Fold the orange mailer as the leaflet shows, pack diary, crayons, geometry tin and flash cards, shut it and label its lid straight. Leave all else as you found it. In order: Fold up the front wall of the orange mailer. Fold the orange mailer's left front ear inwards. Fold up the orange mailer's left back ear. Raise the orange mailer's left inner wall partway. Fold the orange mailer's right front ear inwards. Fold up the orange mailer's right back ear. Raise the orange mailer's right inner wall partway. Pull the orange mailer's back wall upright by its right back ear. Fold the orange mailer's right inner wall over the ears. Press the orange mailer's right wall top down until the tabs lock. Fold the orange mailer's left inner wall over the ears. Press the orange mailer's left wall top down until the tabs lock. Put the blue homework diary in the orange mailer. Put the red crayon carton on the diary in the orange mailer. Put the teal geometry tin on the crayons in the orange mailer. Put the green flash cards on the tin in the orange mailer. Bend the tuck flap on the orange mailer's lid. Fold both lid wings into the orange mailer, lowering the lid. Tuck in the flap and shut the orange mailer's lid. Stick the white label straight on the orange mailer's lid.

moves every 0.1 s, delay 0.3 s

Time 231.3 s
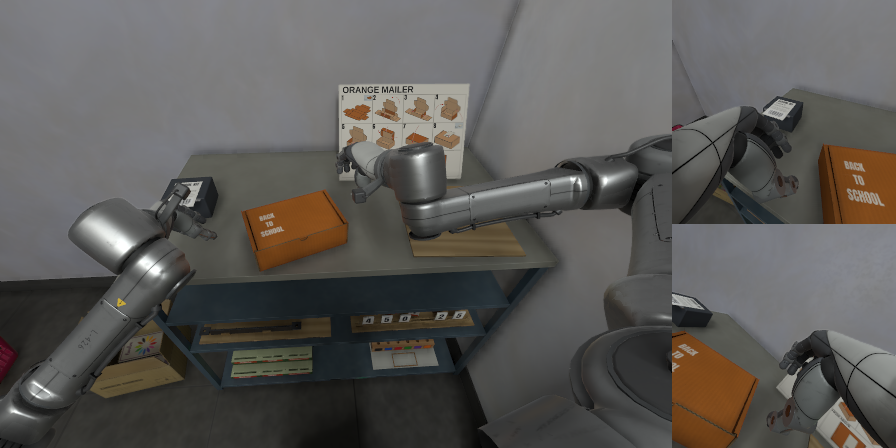C543 R509592381481590539462457582064t512511634i525591635m507591635r489591631e616554332 L431604356537582545577500436035t514475634i525424635m507424635r489424631e390617260 E481544

B507529486
hold
hold
hold
hold
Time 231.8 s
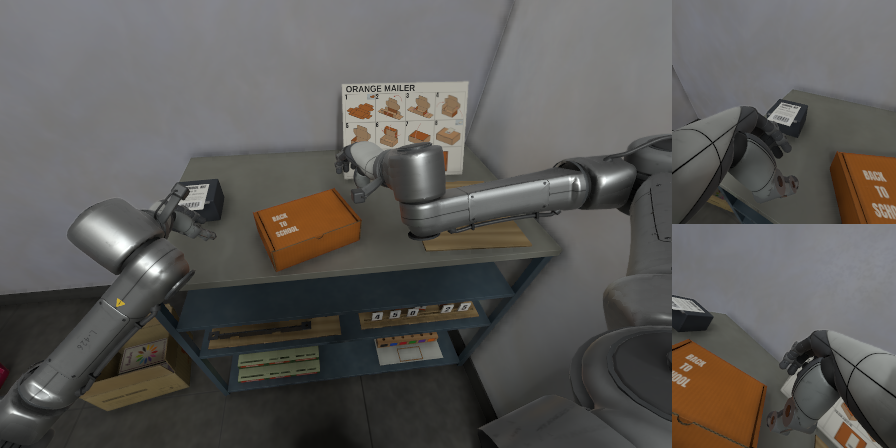C543 R509592381482590539462457582064t512511634i525591635m507591635r489591631e619554333 L432604356537581545577500436035t514475634i525424635m507424635r489424631e392617260 E481544

L496500498500500500500
hold
hold
L501499499
hold
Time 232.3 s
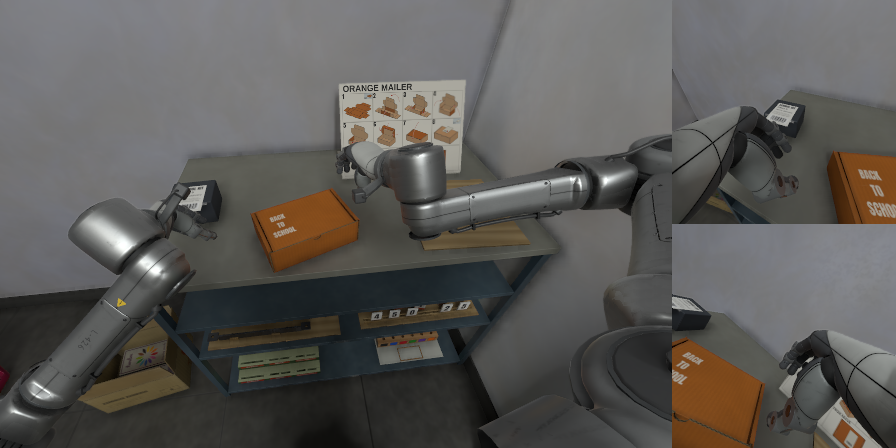C543 R509592381481590539462457582064t512511634i525591635m507591635r489591631e616554332 L431604355536582544577501436035t514475634i525424635m507424635r489424631e390617260 E481544

hold
L494499503504502506500
L489498508508503512500t501497500i500503500m500503500r500503500
L487498510510504515500t500493499i500504499m500502500
L488498510510504515500t500500501i500501500m500501500r500501500
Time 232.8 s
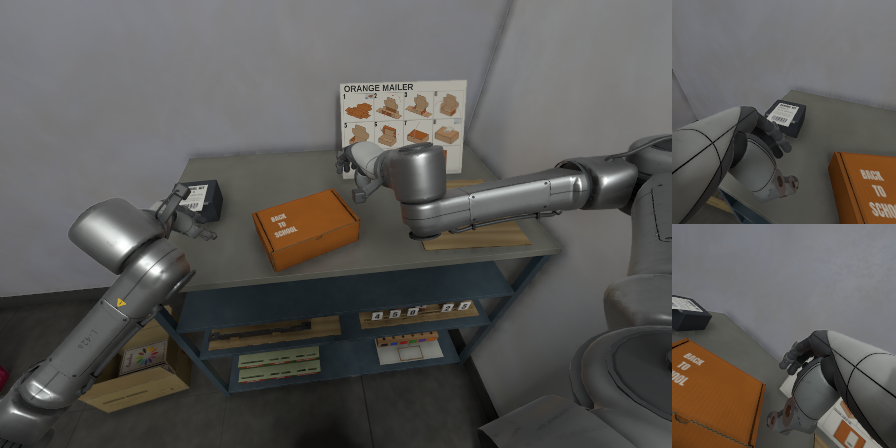C543 R509592381481590539462457582064t512511634i525591635m507591635r489591631e617554332 L431604355536582544577501436035t514475634i525424635m507424635r489424631e390617260 E481544

L488498510510504515500t500501500i499500500r500501500
L487498510510504515500t500490498i499506499m500504499
L487499510510504515500t500499500i500501500m500501500e488494491
L487499510510504515500t500493499i500503500m500502500
L487499510511504515500t499505501i501497501m500499501
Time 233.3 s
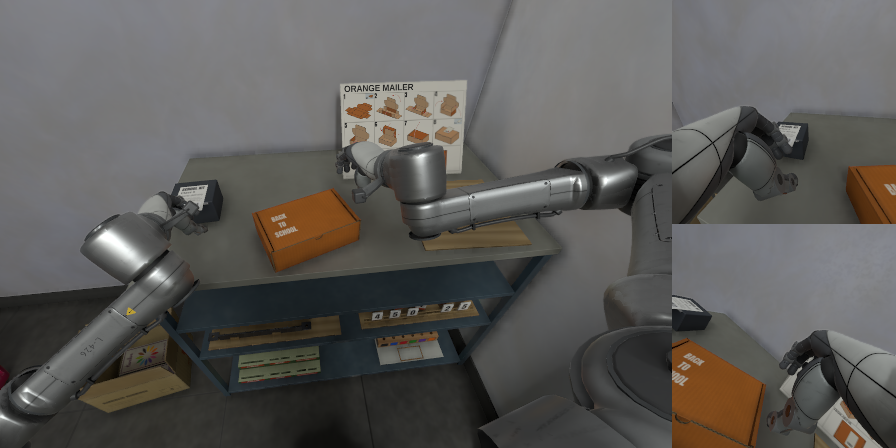C543 R509592381482590539462457582064t512511634i525591635m507591635r489591631e617554332 L425603361519581555569529433030t515473634i525427635m507426635r489426631e385615256 E481544

L487499510510504515500
L487499510510504515500
L487499510510504515500i500499500
L487500510510504514500
L487499510510505514500e494498493
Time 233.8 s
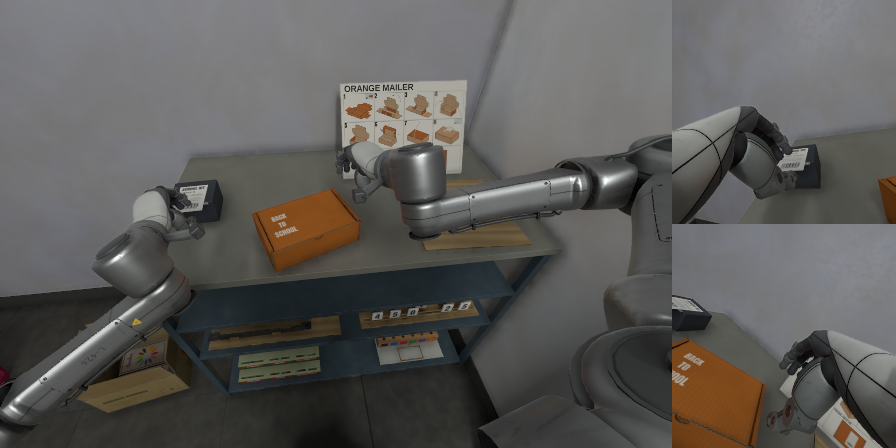C543 R509592381482590539462457582064t512511634i525591635m507591635r489591631e617554332 L417603368501574567552557436026t515470634i525428635m507427635r489427631e380612251 E481544

L487499510510505515500e495498494
L486499510511504515500e498500495
L486500511511504515500
L487500510509504514500
L492500506505503509500
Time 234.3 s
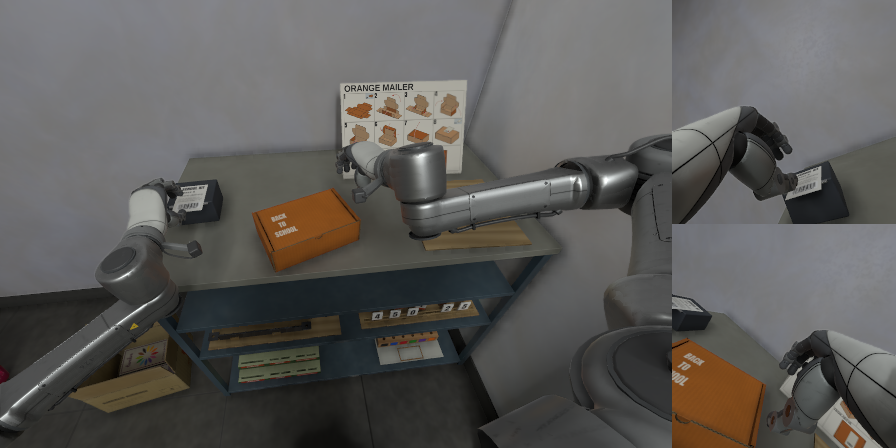C543 R509592381482590539462457582064t512511634i525591635m507591635r489591631e617554332 L410602374488560579528578445028t515471634i525427635m507427636r489427631e377611247 E481544

hold
hold
hold
hold
L500517502
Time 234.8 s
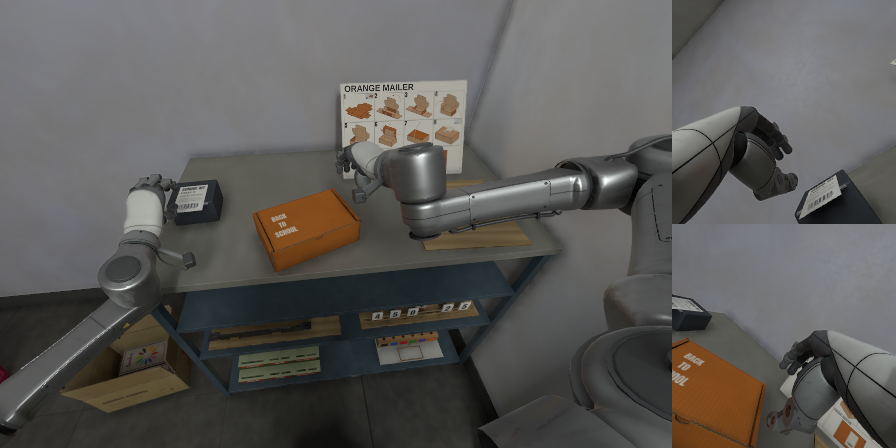C543 R509592381482590539462457582064t512511634i525591635m507591635r489591631e617554332 L405602378482548586509588453028t515471634i525427635m507427636r489427631e377612246 E481544

L499533505e514515500
L498540506e514515500
L499535506e512510502
L498526510e510506508
L497515514e508501514
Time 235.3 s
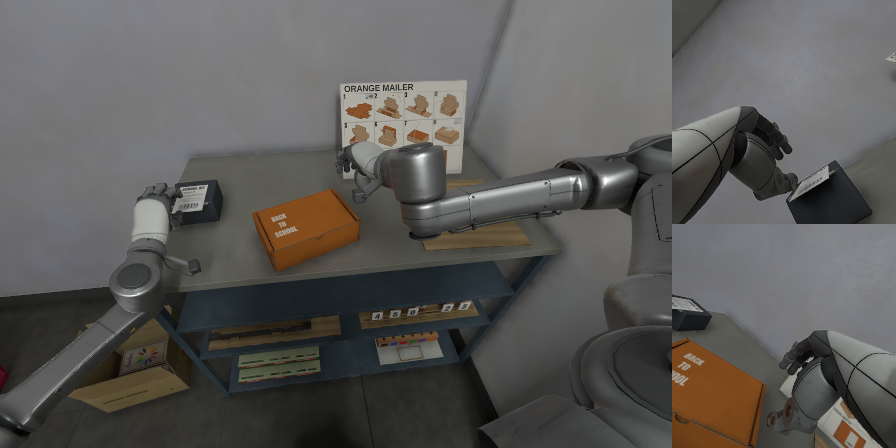C543 R509592381482590539462457582064t512511634i525591635m507591635r489591631e617554332 L405611380482547586509588454028t515471634i525427635m507427636r489427631e379615245 E481544

L496507517e506497517
L497501516
L498499509
L500498503
L500499499
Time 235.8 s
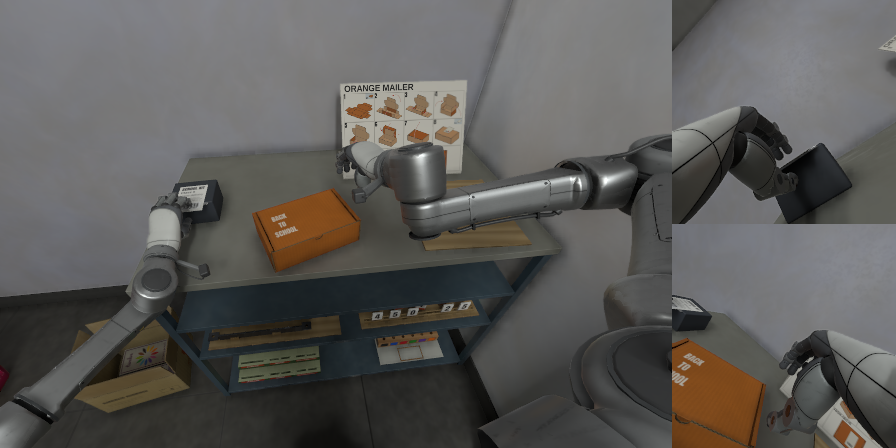C543 R509592381482590539462457582064t512511634i525591635m507591635r489591631e617554332 L403621387482547586509588454028t515471634i525427635m507427636r489427631e384618249 E481544

hold
Lt500499500i500502500m500502500r500501500
Lt501496500i500505500m500506500r500504500
Lr500504500
Lt501496500i500505500m500506500r500504500
Lt500497500i500505500m500506500r500504500
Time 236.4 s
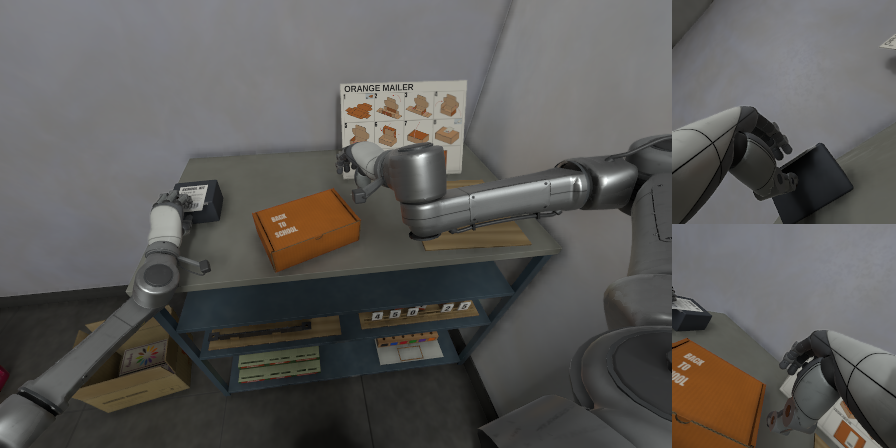C543 R509592381482590539462457582064t512511634i525591635m507591635r489591631e617554332 L403621389482547586509588453027t515471634i525428635m507428636r489428631e385617252 E481544

Lt500497501i500505500m500506500r500504500
Lt500497501i500505500m500506500r500504500
Lt501496500i500505500m500506500r500504500
Lt501494500i500505500m500501499r500504500
Lt501494500i500506500r500504500
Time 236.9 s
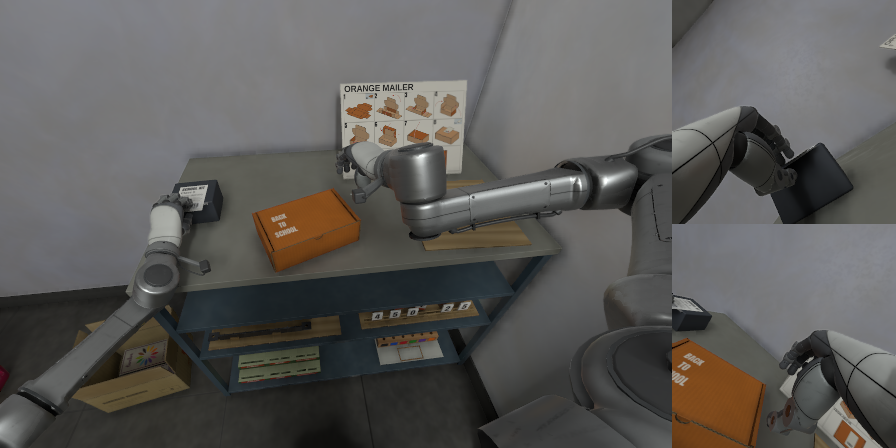C543 R509592381482590539462457582064t512511634i525591635m507591635r489591631e617554332 L403621389482547586509588453012t516466635i525436636m507438636r489434631e385617252 E481544

Lt501495500i500501500r500505500
Lt501494500r500505500
L500499499t500497499i499505498m500501500r500506500
L500492500t501494497i499508497m500502499r500505500
L500485501t500494497i498509497m500503499r500502499
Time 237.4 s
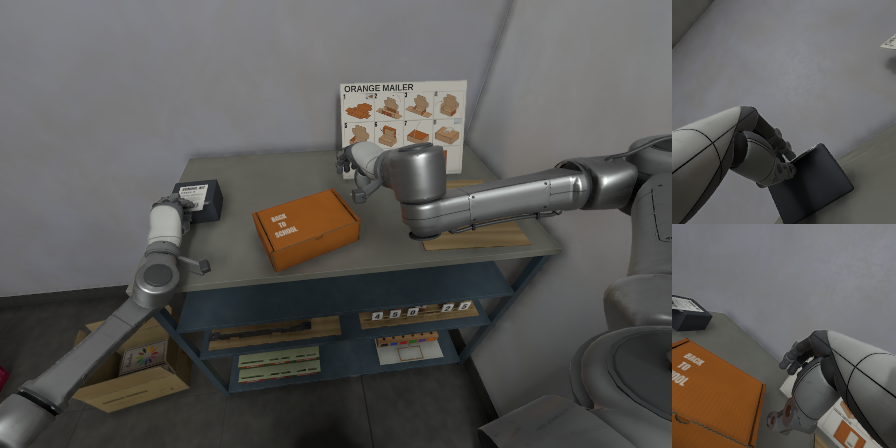C543 R509592381482590539462457582064t512511634i525591635m507591635r489591631e617554332 L403621389482547586509588454003t517458635i526440637m507439635r489441631e384617252 E481544

L500479500t501493497i499506498r500502499
L500475497501500500500t500493498i499504499
L500471495t500493498e493492502
L501469493t500495499e490490502
L502466491t500495498m500502499e489488501
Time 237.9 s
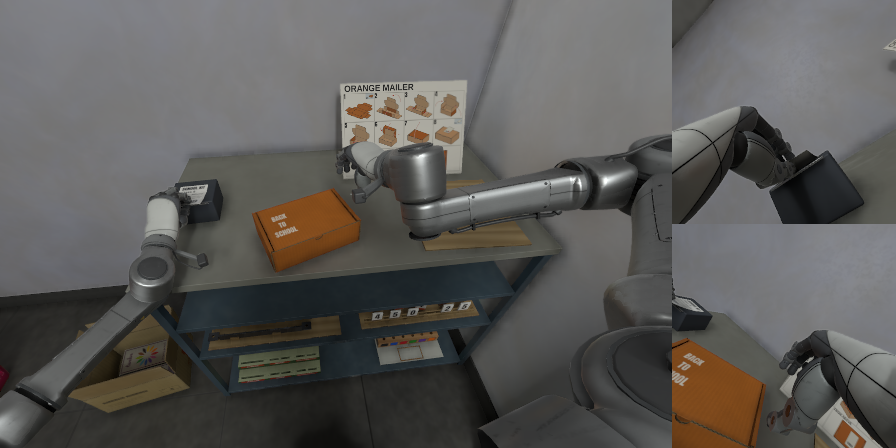C543 R509592381482590539462457582064t512511634i525591635m507591635r489591631e617554332 L403615389483548586509588453000t518456633i525444635m507441634r489445631e384616252 E481544

L502466489t500495498e489488500
L501477491t500495498
Lt500495498
Lt500495498
Lt499495498i500503499
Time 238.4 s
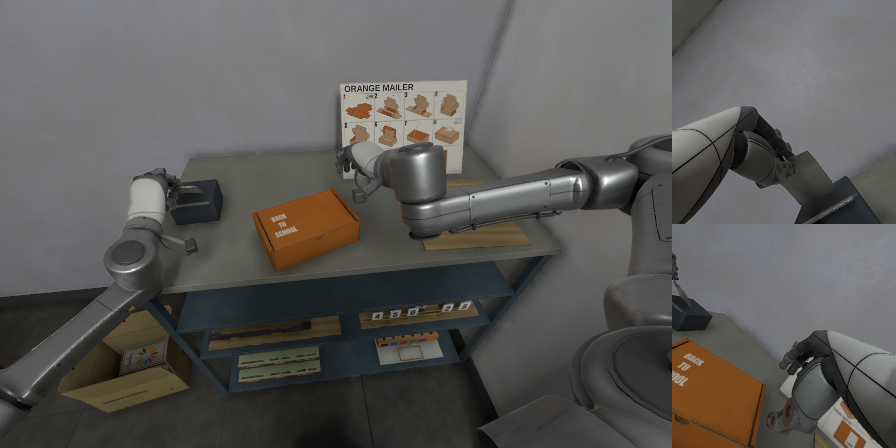C543 R509592381482590539462457582064t512511634i525591635m507591635r489591631e617554332 L403599386483547587509588454000t518456634i525444635m507441634r489446631e379611252 E481543

R499500500500499500500t500502500i500498500m500498500r500498500 L504498498t499495499
R497502504498495498500t501505500i500495500m500495500r500495500 L521494495500498500500t499495499
R494505509496490495500i500495500 L539491492500496500500t499495499e516508515
R493506512495488494500t501505500i500495500m500495500r500495500 L550490490500495500500t499495498m499502499e523511519
R493506512494487495500t501504500i500495500m500495500r500495500 L552490489500495500500t499495498e527512521
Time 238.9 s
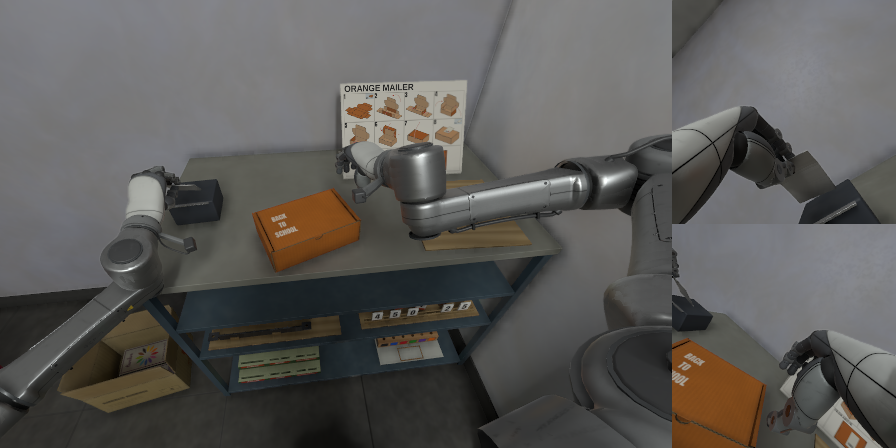C543 R509593381481591538461458582062t512512634i525590635m507590635r489590631e617554332 L405598385482547586509588454000t517456634i525444635m507441634r489446631e378610251 E481544

R492506511494487495500t501504500i500495500m500495500r500495500 L552490489500495500500t499495498e531513522
R492506511495487495500i500495500m500495500r500495500 L551491490500495500500t499495498e535513523
R492506512495487494500t501503500i500495500m500495500r500495500 L551493492500495500500t499495498e539512524
R492506512495487494500t500503500i500495500m500495500r500495500 L552494493500495500500t499495498e542511524
R491506512495487495500t501503500i500496500m500495500r500495500 L552496495500495500500t499495499i499502500e545509524
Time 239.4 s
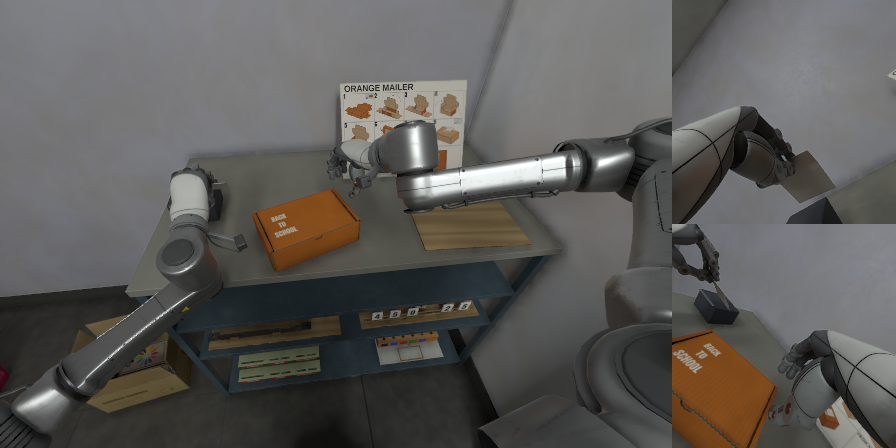C543 R504597387484595525440470574047t513519634i525582635m507582635r489582631e615549334 L430593380475547585513588455000t517456634i526444635m506441634r489446631e389616260 E481544

R491506511495487495500t500503500i500496500m500495500r500495500 L552498497500495500500t499495499e547507523
R491505511495487494500t501503500i500496500m500495500r500495500 L552501499500495500500t499495498e549505521
R491505511495487494500t500503500i500496500m500495500r500495500 L552504500500495500500t499495498e551503519
R491506512495488494500t501503500i500496500m500495500r500495500 L551505502500495500500t499495498i499503498e551499518
R491506512495488495500t501504500i500496500m500495500r500495500 L550507504500495500500t499495499e551496517
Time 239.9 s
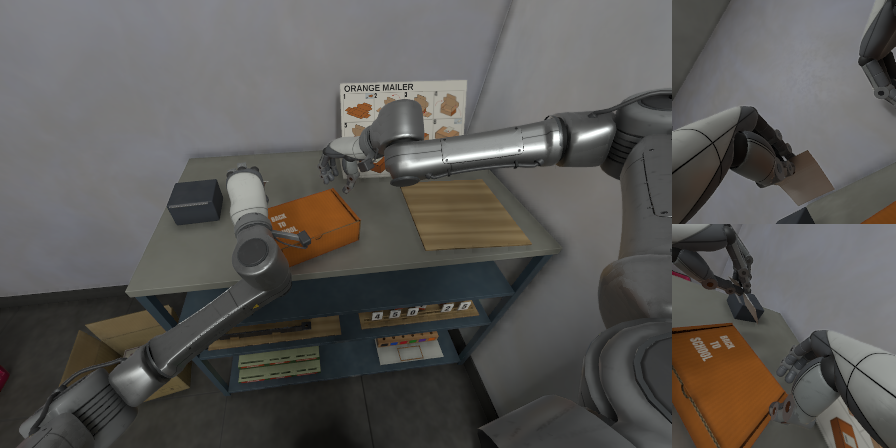C543 R500601393489599513421484560036t514523634i525575635m507574635r489575631e608542338 L456592379467547582517588456000t517456634i525443636m506442634r489446631e411621273 E481544

R491506511495487494500i500496500m500495500r500495500 L551508505500495500500t498495499m500502499e548489520
R491506510495488494500t501504500i500495500m500495500r500495500 L548507504500495500500t498495499i500503499e539480524
R493503505497492496500i500495500m500495500r500495500 L530503502500497500500t498495498e522483518
R496500500499497499500t501503501i500495500m500495500r500495500 Lt498495498e508492508
Rt500503501i500495500m500495500r500495500 Lt498496498i499504499
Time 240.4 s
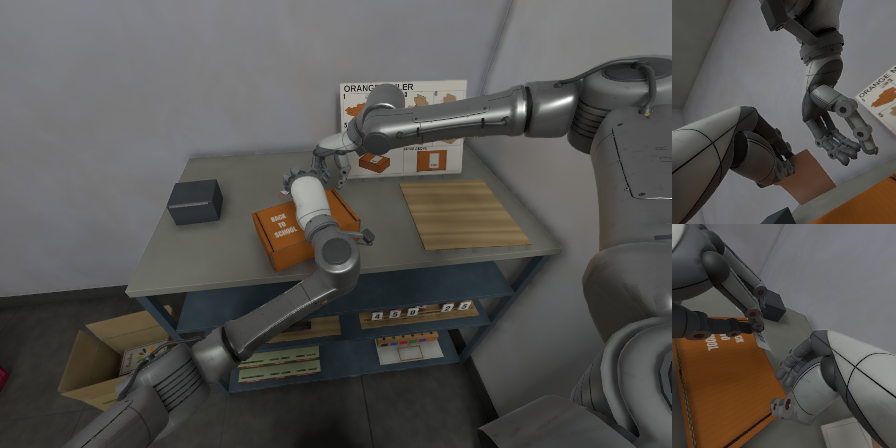C543 R496605399498600502409497541024t515528634i525569635m507566635r489567631e596535344 L483596381459547578521588458000t518456634i525443635m506442634r489446631e437620283 E481544

Rt501504500i500495500m500495500r500495500 Lt498495498
Rt501506500i500495500m500495500r500495500 Lt498495498
Rt501506500i500495500m500496500r500495500 L499500499t498495498i499503499
Rt501505500i500495500m500497500r500497500 Lt498495498
R499500499t501505500i500496500 L498500499t498495498
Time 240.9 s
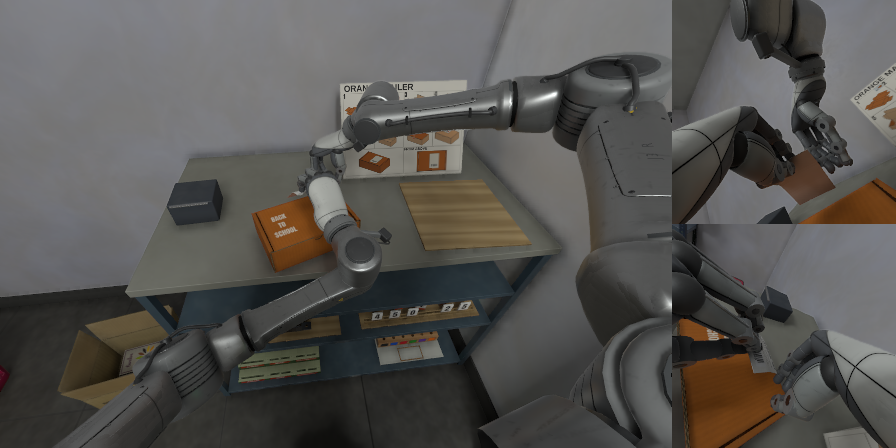C543 R495605400500600500407500537011t516533634i525561635m507558635r489559631e591535346 L488596382458547578522588459000t517456634i525444636m506442634r489446631e442616287 E481544

Rt501505500 Lt498495498
Rt501505500 Lt498495498
Rt501505500 Lt498495499
Ri500499500 Lt498495499
R498499498500499500500t501511496i498493497m500497498 L500505499t498494499e499498502
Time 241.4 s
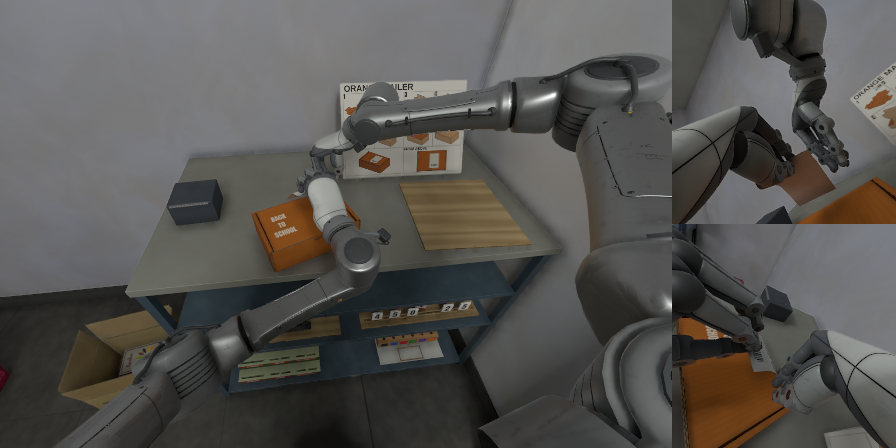C543 R495606400500600500407500537000t517541634i525555636m507555635r489555631e591535346 L488597382458547578522588459000t517457633i525444636m506442634r489446631e442616287 E481544

R495500498500496500500t502523490i497486494m499493496 L500515500t498494498e496496504
R493502497500494500500t503526488i496485493m499492496 L500521498t498495498e494494505
R493502497500494500500t501516494i498490496m500496499 L502520494t498495498e495494505
R494502498500494500500t501505498i499495498m501500500 L504517491t498495498e498498502
R494501498500494500500t500499500i502498499m500502501 L505516489t498495498e502503498
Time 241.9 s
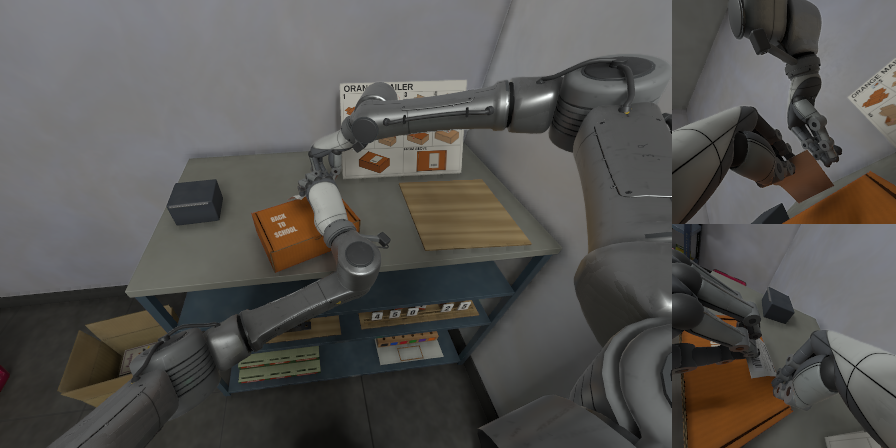C543 R494606400500600500406500533000t518546633i525554635m506553634r489555631e590535346 L488601382458547578522588459000t517456634i525443636m506442634r489446631e441616287 E481544

R494501497500494500500t500499499i500498499 L504517489t498495498e503506495
R494501497500494500500 L504517490t498495498e503505496
R495502498500495499500 L503514493t498495498e502501499
Lt498495498
Lt498495498
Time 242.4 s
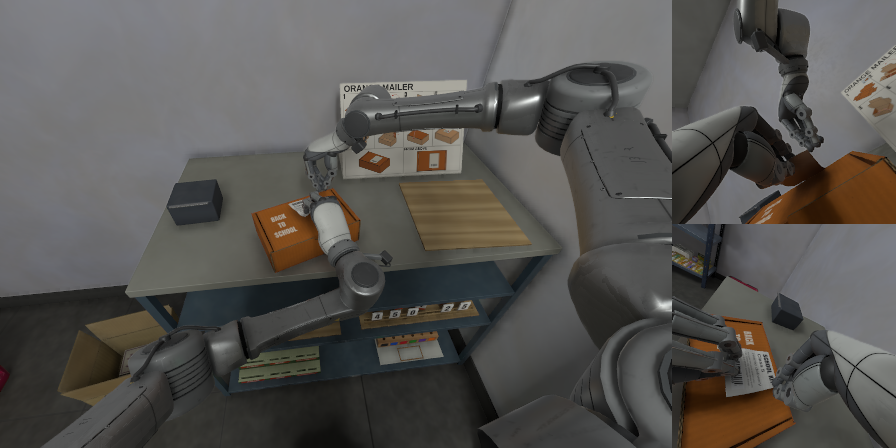C543 R491608399500600500403500523000t518544633i525556635m506553635r489555631e587537348 L490611378458547578522589459000t517456634i525443636m506442634r489446631e440616287 E481543

R499499498 L499499498t498495499
Lt498494499
Rt500502500 Lt498494499
Lt498494498
R499498498 L499498499t498495498
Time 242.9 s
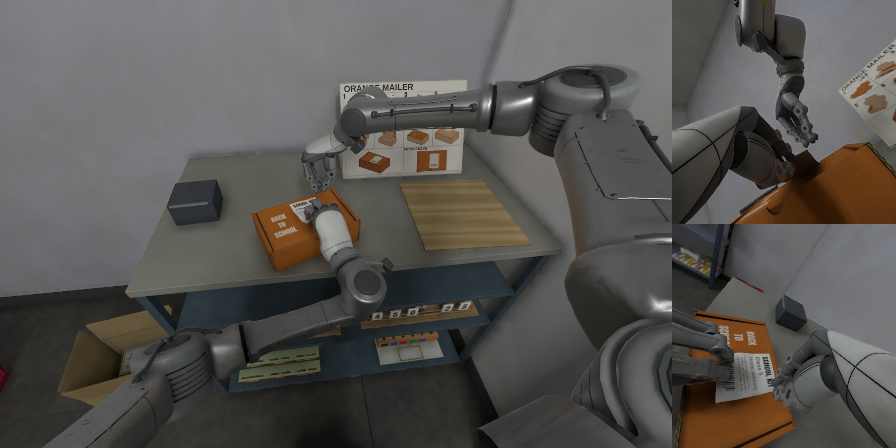C543 R490608399500600500402500520000t518544633i525555635m506553635r489555631e586538348 L491614377458547578522588459000t517457634i525444636m506442634r489446631e440616287 E481544

Lt498495498
Lt498495498
Rt500502500 Lt498495498
Ri499497500 Lt498495498
R497499498t500503500i499497499 Lt498495498
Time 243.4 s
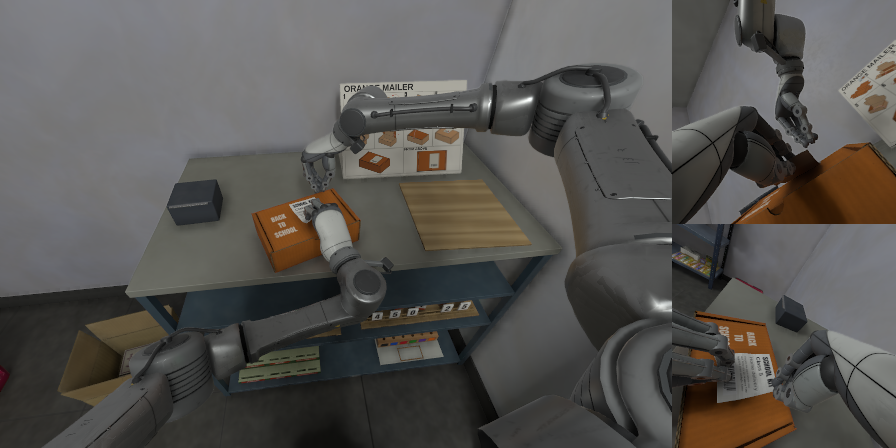C543 R490608399500600500402500520000t518544633i525555635m506553635r489555631e586538348 L491613377458547578522588459000t517456634i525443636m506442634r489446631e440616287 E481544

R486502491t500503499 L500498498t498495498
R476507485t500503499 L501498498t498495498
R477516486t500503499e485506505 L500499498500501500500t498495498
R486522491 Lt498495498
R494520495 Lt498495498
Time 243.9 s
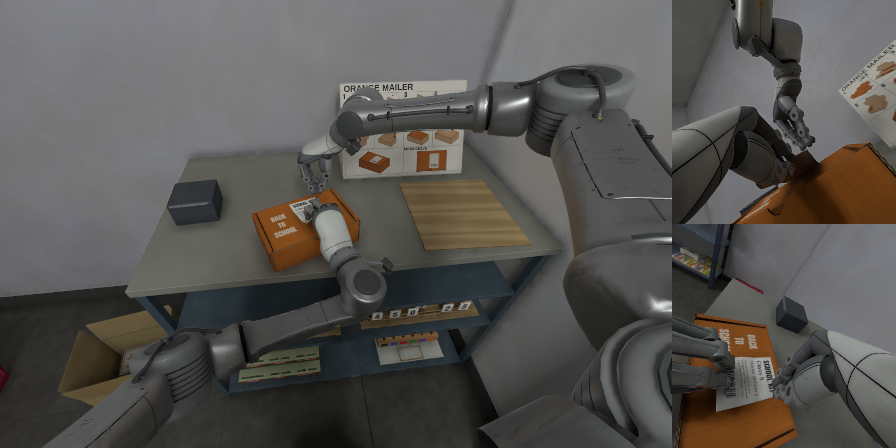C543 R486609397500600499402500520000t518545634i525555636m506554635r489555631e584538349 L491613377458547578522588459000t517456634i525444636m506442634r489446631e440616287 E481544

R498516497 Lt498495499
R500512498 Lt498494499
R501513499t500502499 Lt498494499
R501513499500500500500t501515494i498491496m500497498 Lt498494498
R501514499t503527487i497485493m500493496 Lt498494498m500501500
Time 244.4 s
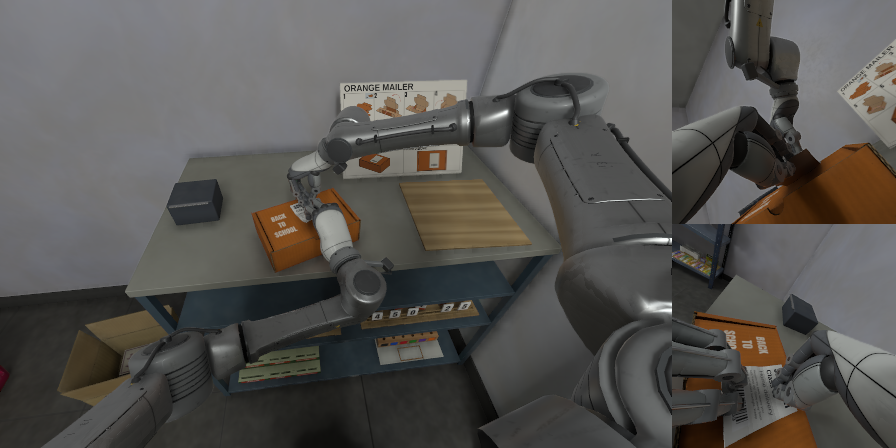C543 R481617394500600500402500520000t518544634i525554635m506553635r489555631e580542350 L491613377458547578522588458000t517457634i525443636m506443634r489446631e439616287 E481544

Rt504533483i496482491m500492495 Lt497494498
Rt504531484 Lt497495498
Rt503530485i493487494 Lt497495498
Rt503530485i495484492m499494497 Lt497494498
R502513500t504531484 L500499500t498495498
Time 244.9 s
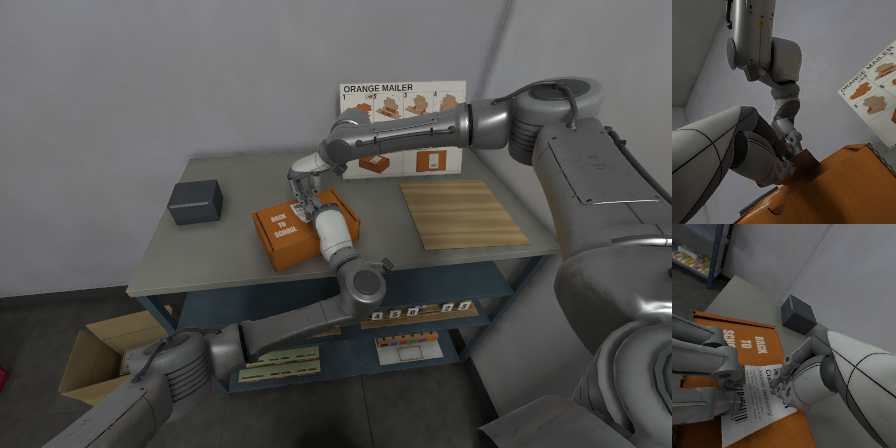C543 R481618395499600500402499520000t518547633i527551634m507551633r489555631e580543351 L491613378458547578522588458000t517456634i525443636m506443634r489446631e439616288 E481544

Rt504530484i496482491 Lt499498500i500501500
Rt504530484 L500498500t500501500i500499500m500499500
Rt504530484 Lr500499500
Rt504530484i496483491 L499498500t500501500i500499500
Rt504530484 Lt500501500i500498500m500498500r500498500
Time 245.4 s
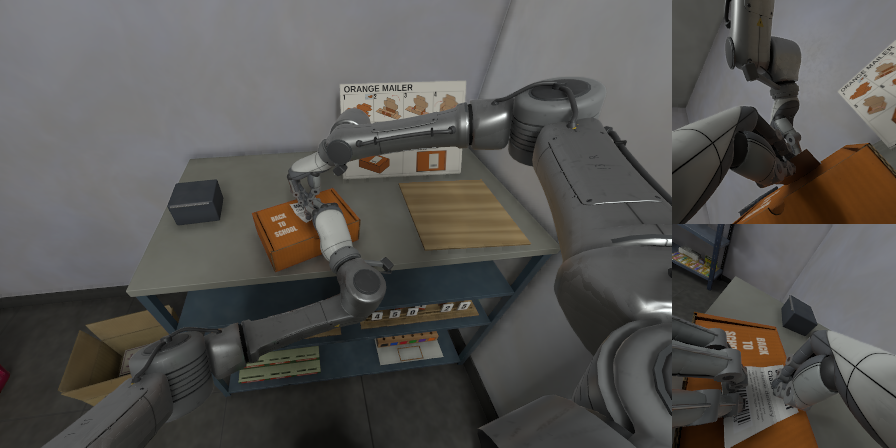C543 R481618395498600500402498520000t518547633i525553635m506551633r489555631e580543352 L491613378458547578522588459000t517457634i525443636m506443634r489446631e440616288 E481544

Rt504530484 L499498499t500502500i500497500m500497500r500497500
Rt504530484 L500498498t499506500i500493500m500494501r500493500
Rt504530484 L501499497t499509499i500491500m500492501r500489500
Rt504530484 L502499495t499508499r500490501
Rt504530484 L502499493t499506499
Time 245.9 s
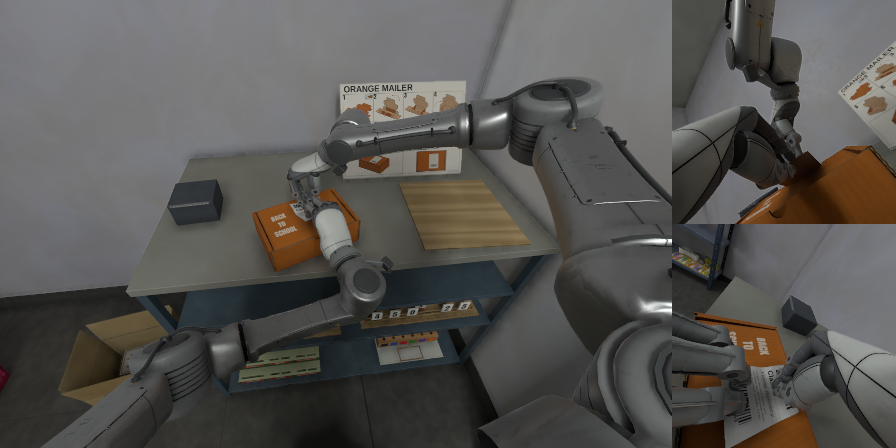C543 R481618395498600500402498520000t518547633i524553635m506550633r489555631e580543352 L491612378458547578522588458004t517460635i525440636m506440634r489443631e439616288 E481544

Rt504530484 L503498492
Rt504531484 L505498491t500500499
Rt504530484 L506497490e502499501
Rt504531484 L507497488t500498499e501497503
Rt504531484 L507496488t501498499e502497502
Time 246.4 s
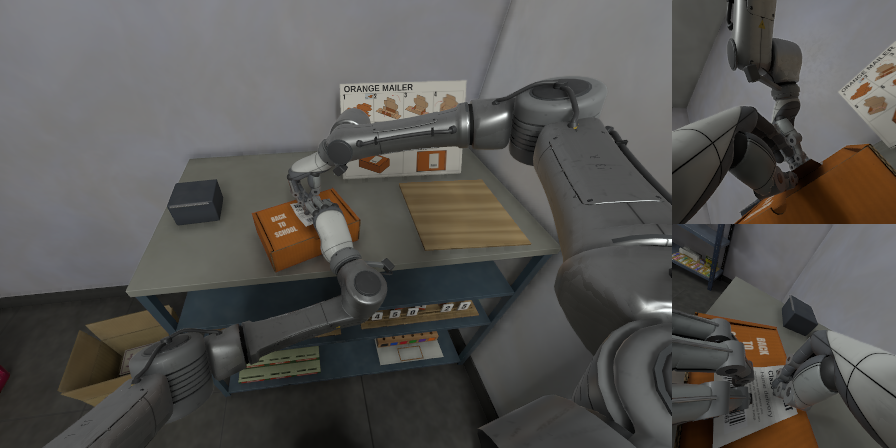C543 R481618395499600500402499520000t518546633i524553634m506550633r489555631e580543351 L491613377458547578521589459022t515471634i525432636m506433635r489432632e440617287 E481544

Rt504531484 Lt501497499e502499501
Rt504531484 Lt501496499
Rt504530484 L500500499t500498500
Rt504530484
Rt504530484
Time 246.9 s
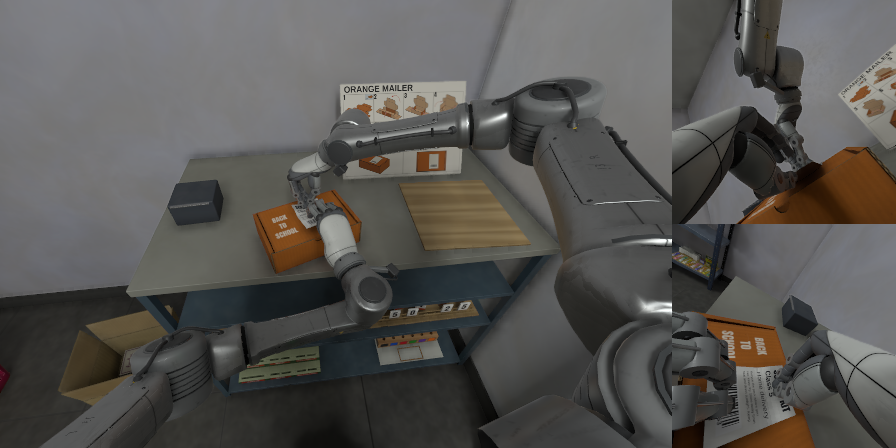C543 R481618395499600500402499520000t518547633i524553635m506550633r489555631e580543352 L493612373458546578521589459020t516468633i525432636m506433635r489432632e440616288 E481543

Rt504530484 Lt500500501
Rt504530484 L499501502
Rt504530484
Rt504530484
Rt504530484
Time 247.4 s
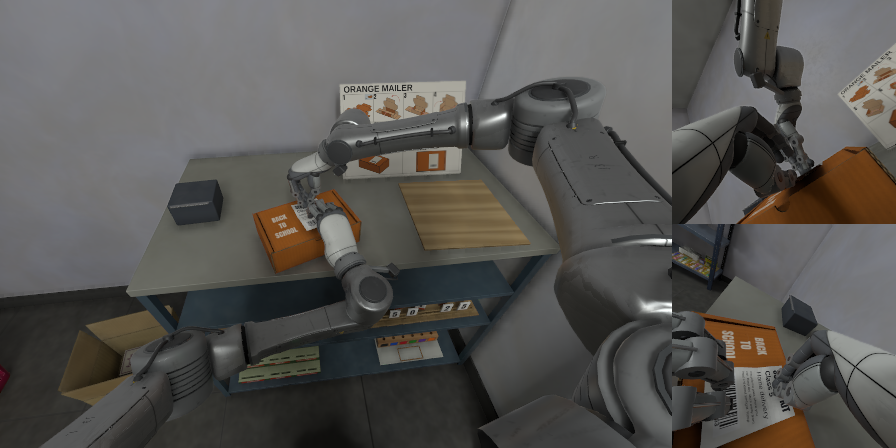C543 R481618395499600500402498520000t518547633i524553635m506550633r489555631e580543352 L493612374458547578522588459019t516467634i525432636m506433635r489432632e440616288 E481544

Rt504530484
R502512500t504530484 L499500499m500499501r500499500
R502504500t504530484 L505497488t499504500i500496500m500495501r500495500e502500500
R503494498t504530484 L509494475t499507499i500492499m500492500r500492500e502498502
R508492486t503530484 L499489467t498510500i500490500m500490500r500490500e493506494
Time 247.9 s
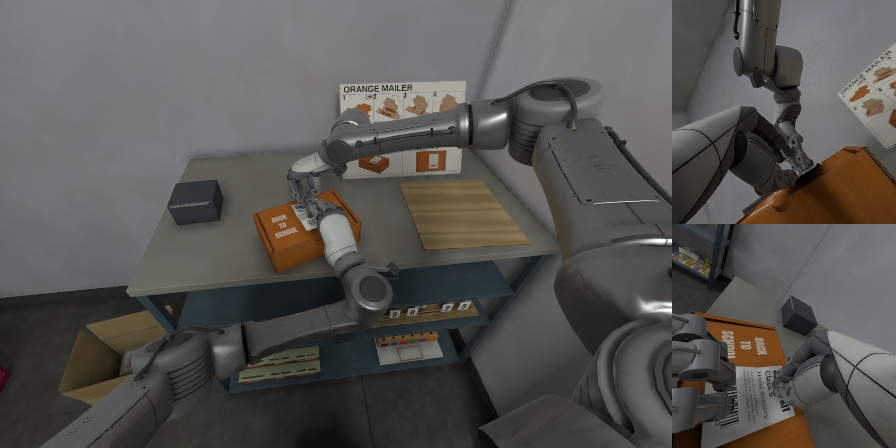C543 R481618395499600500402499520000t518547633i524553635m506550633r489555631e580543352 L493613374458547578522588459019t516467635i525432636m506433635r489432632e440616288 E481544

R514493472t503529485 L481485465t498511500i500489500m500489500r500489500e481516483
R511500473t503529485 L467482464t498511500i500489500m500489500r500489500e472520476
R505507486t503528485 L460482467t498511500i500489500m500489500r500489500e466515477
R499513497t503528485 L456484471t498511500i500489500m500489500r500489500e467516474
R498513500t503528485i496479490 L456485473t498512500i500489500m500489500r500489500e467513474
